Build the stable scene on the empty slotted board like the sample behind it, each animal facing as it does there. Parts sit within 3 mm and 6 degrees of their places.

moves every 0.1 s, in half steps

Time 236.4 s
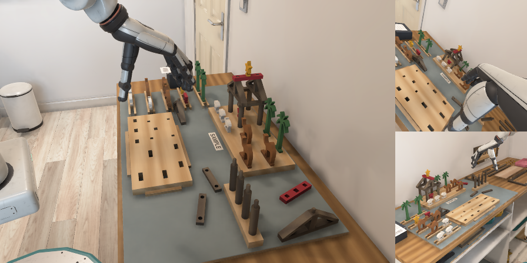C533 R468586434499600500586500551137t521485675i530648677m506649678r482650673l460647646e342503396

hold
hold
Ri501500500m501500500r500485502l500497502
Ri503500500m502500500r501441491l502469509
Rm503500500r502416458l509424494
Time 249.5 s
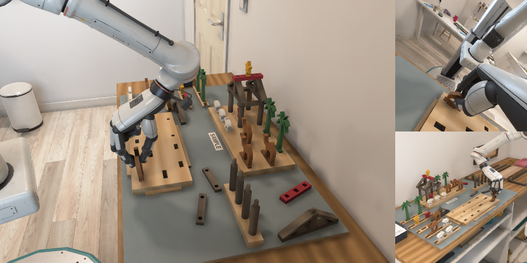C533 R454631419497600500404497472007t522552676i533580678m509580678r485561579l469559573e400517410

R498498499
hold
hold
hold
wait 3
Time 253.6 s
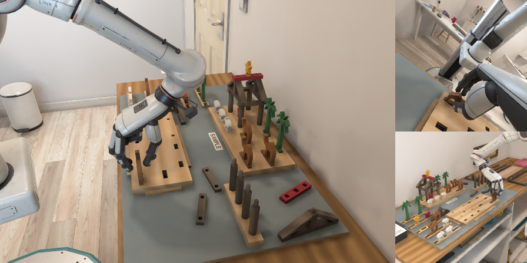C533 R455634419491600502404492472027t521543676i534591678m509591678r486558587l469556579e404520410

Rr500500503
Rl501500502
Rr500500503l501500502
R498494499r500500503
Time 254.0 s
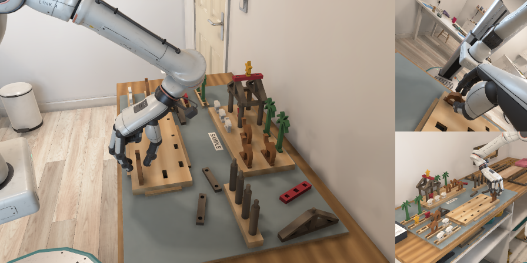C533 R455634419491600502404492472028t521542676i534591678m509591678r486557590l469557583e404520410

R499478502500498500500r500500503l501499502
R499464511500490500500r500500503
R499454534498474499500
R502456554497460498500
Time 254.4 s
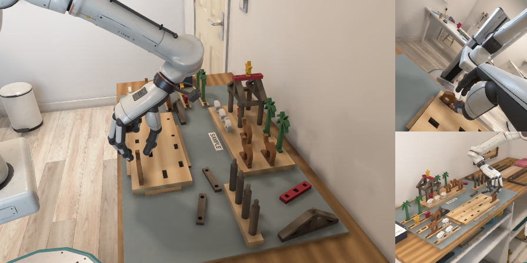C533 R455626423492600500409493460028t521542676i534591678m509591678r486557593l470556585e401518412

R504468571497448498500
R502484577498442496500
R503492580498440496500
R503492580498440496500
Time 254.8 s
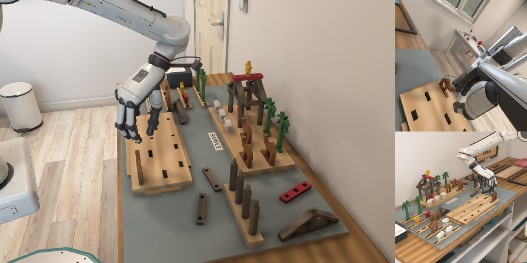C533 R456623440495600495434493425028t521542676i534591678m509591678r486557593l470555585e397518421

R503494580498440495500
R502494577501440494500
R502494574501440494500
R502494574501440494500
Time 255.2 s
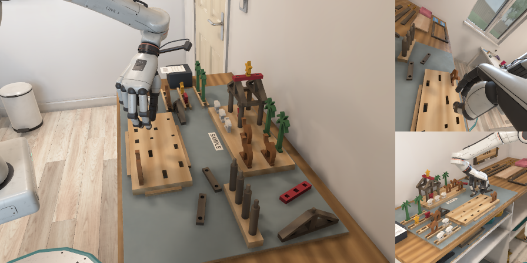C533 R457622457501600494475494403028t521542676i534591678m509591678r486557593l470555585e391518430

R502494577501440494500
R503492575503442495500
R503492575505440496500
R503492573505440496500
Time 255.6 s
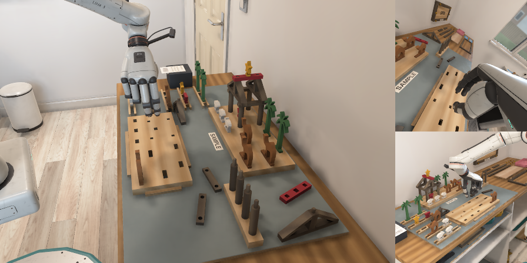C533 R458621474506600497520495402028t521542676i534591678m509591678r486557593l470555585e384516434

R503492575505440496500
R504492574505440496500
R505492572506440497500
R505492572506440497500
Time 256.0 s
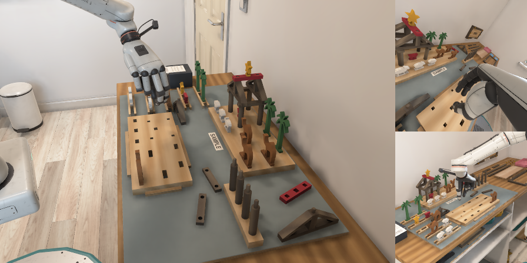C533 R459620491508600502561497421028t521542676i534591678m509591678r486557593l470555585e378515434

R504492571506442497500
R505492572508440498500
R505492572508440498500
R508492571508442498500
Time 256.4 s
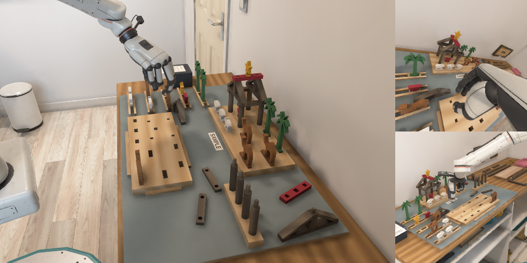C533 R460619509506599509590498456028t521542676i534591678m509591678r486557593l470555585e375513433

R507492573509442500500
R508494571509440500500
R509496569509440500500
R510502568509442500500
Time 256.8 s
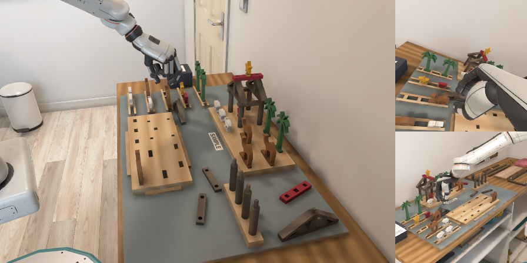C533 R461619526500599513600500500028t521542676i534591678m509591678r486557593l470555585e376513432

R509520560509450500500
R508534546508462502500
R505538524506478501500
R504526505
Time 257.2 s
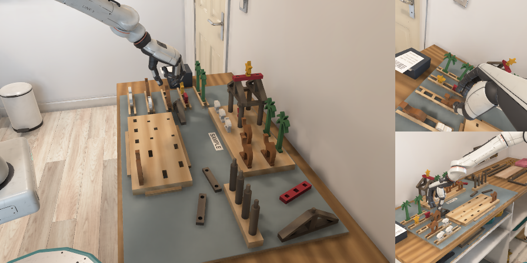C533 R461626535495599515597501525028t521542676i534591678m509591678r486557593l470555585e381516436

R502512497504500500500
hold
hold
hold
hold
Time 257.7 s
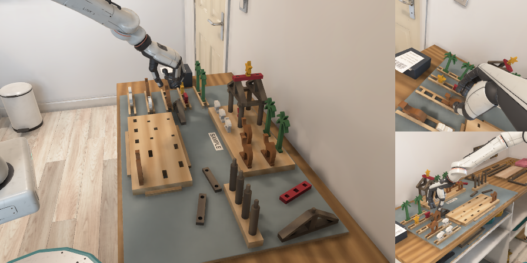C533 R462627535495598517597501524028t521542676i534591678m509591678r486557593l470555585e381516436

hold
R502498497
R503498495
hold
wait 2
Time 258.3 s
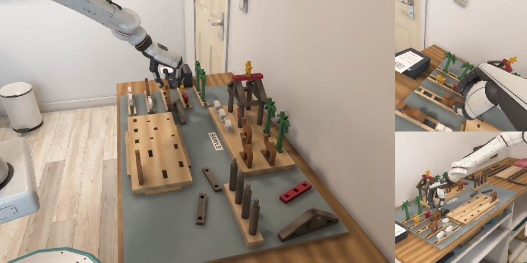C533 R462627534495598517597501524028t521542676i534591678m509591678r486557593l470555585e381516436

R498510496
R498524496
R498536496
R499540497501500498500t500502500i500497500m500497500
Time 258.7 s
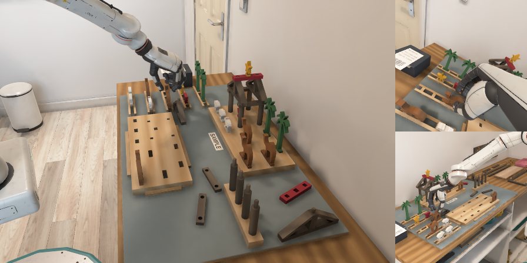C533 R462632534495598517597501524028t521542676i534591678m509591678r486557593l470555585e382517437

R498534499t500504500i500494500m500495500
R498524499t500504500
R499510497t500504500i500494500m500495500
R500502496500500500500t500504500i500494500m500495500
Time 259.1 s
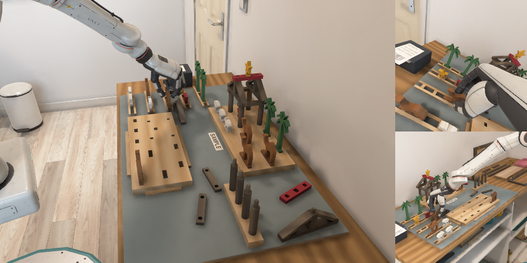C533 R462638535496598517597500525018t521546676i534585678m508586678r486557593l470555585e384519439

Ri500494500m500495500
Rt500504500i500494500m500495500
Rt500504500i500494500m500495500
R499494497t500499500i500499499m500495500
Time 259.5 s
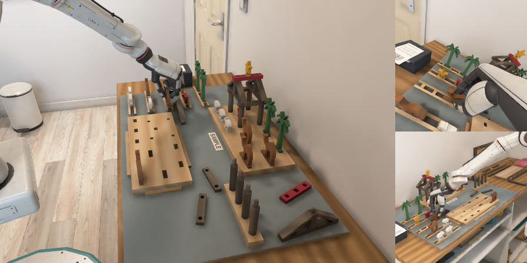C533 R462638534496598517597500525010t521549677i534579679m509580678r486557593l470555585e384519439

R499482497t500503499i499497499m500499499
R499464493t501510497i498495498m500497498r500500498l500500498
R502446469t501516495i498492498m500496497r500500496l501500496
R503442442t502517495i498492497m500494497r500500496
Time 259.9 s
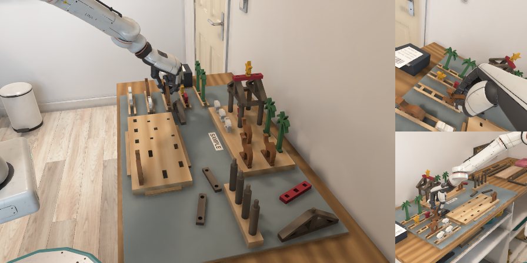C533 R462631532496598517597500524008t521550676i534578679m509579678r486557592l470556583e382516436

R507454414i498491497m500493497r500500496l501501496
R508472397t502515496r500500496l501501496
R508486388500500500500r500501496
R508492388r500501496l500501497
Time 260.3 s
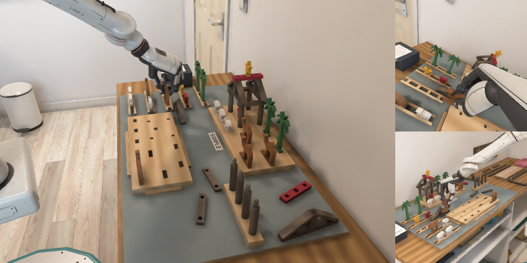C533 R464624511496598518597499525007t521550676i534578679m509579678r486557586l470557578e376509422

R508496388r500501496l500501497
R509494386498500499500
R508494388r499501496l500501497
R507494389
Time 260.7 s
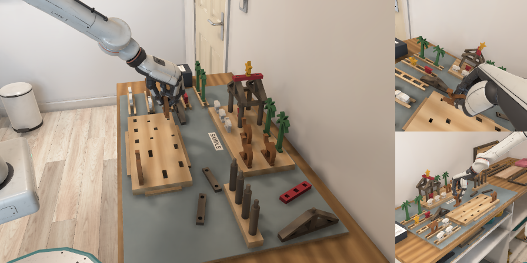C533 R466623487497598518597499525007t521550676i534578679m509579678r486558582l470558575e369505410

R508496392
R508496401r500502499l500501499
R507496410498500499500
R508494417
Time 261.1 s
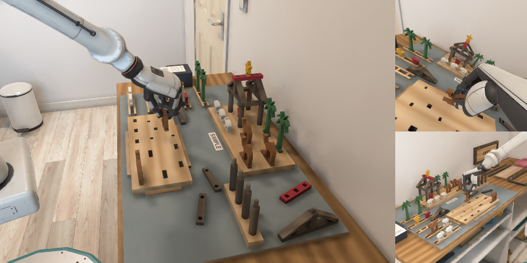C533 R468623466497598518597498525007t521550676i534578679m509579678r486560580l469559573e363503402

R507496419r499502499
R506498416
R506498412
R508498404498502499500
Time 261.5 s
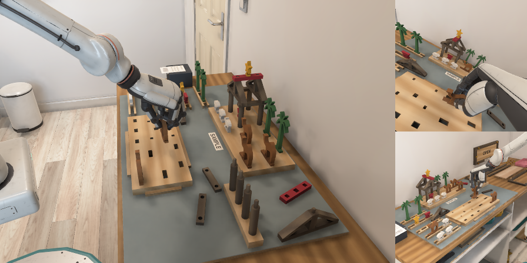C533 R470622448497598518597498525007t521550676i534578679m509579678r485561579l469559572e358503399

R508504397
R507512394
R506526407
R505540430
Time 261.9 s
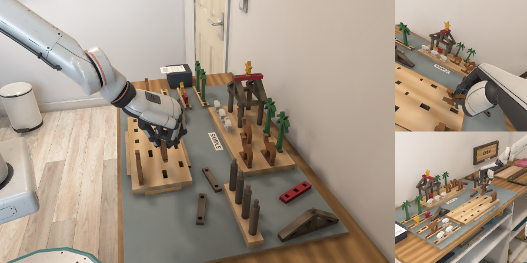C533 R472624427498598519597497524007t521550676i534578679m509579678r485561579l469559572e358503398

R502542460
R500534484
R498518496
hold
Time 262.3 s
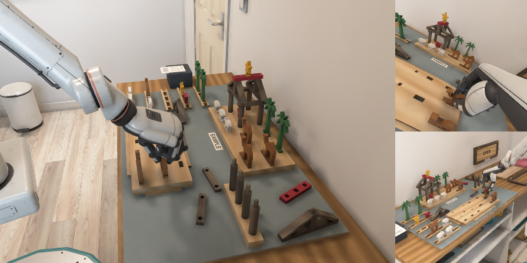C533 R473631421498598518597497524007t521550676i534578679m509579678r485561579l469559572e364503397

hold
hold
hold
hold
R499500502
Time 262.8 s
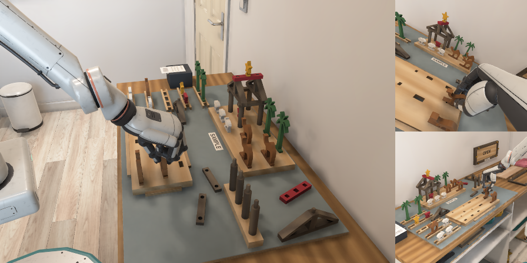C533 R472631421498598518597497524007t521550676i534578679m509579678r485561579l469559572e364503397

R498500503
hold
hold
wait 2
R500500500502502501500
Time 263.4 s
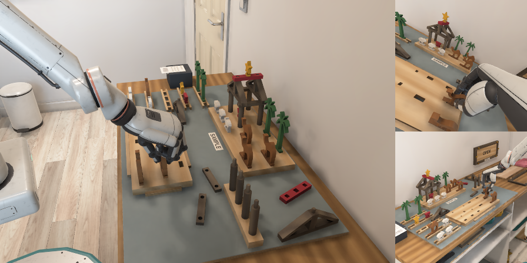C533 R472631422498598518597497524007t521550676i534578679m509579678r485561579l469559572e364503397

R501502498
R501502498502504501500
hold
R500500500502502501500
